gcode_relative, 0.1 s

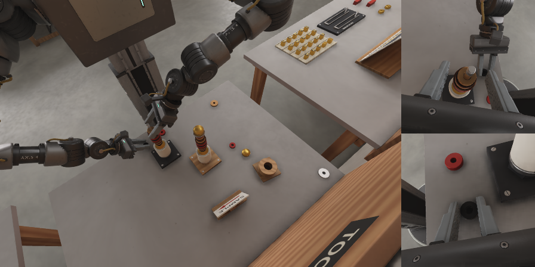R 261 -166 18, -1 71 -71, 100 1 0, 26. L 359 -109 218, -18 -69 -70, -97 25 0, 55. Base. Camera 788 -123 756, -48 22 -85, 57 81 -11

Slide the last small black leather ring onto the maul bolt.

T1 G91 G1 X0.8 Y-0.4 Z12.0 A0.0 B0.0 C0.5 S0.4
T2 G91 G1 X2.5 Y8.0 Z7.3 A0.0 B0.0 C0.0 S58.7
